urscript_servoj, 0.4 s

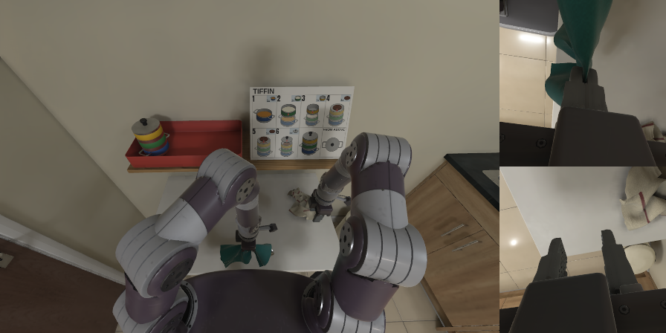R joints 15 24 36 100 -1 20 -103, 397 -279 233, 0 -1 -100, 100 0 0, 40. L joints -40 27 37 111 -3 5 133, 282 3 194, 0 1 -100, 100 0 0, 3. Torso joints 832. Base. Head 0 48. Camera 21 -2 956, 67 0 -74, 0 -100 0
servoj([0.2545, 0.4170, 0.6308, 1.7371, -0.0247, 0.3531, -1.8021]) # right
rq_move(147) # right
servoj([-0.6991, 0.4709, 0.6520, 1.9302, -0.0576, 0.0919, 2.3259]) # left
rq_move(246) # left
set_torso([0.832])
set_base([0.000, 0.000, 0.0000])
set_head([-0.0012, 0.8380])

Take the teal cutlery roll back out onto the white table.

servoj([0.2547, 0.4170, 0.6301, 1.7376, -0.0236, 0.3532, -1.8032]) # right
servoj([-0.7150, 0.5141, 0.6744, 1.9039, -0.0415, 0.0536, 2.3267]) # left
rq_move(255) # left
set_base([0.000, 0.000, 0.0001])
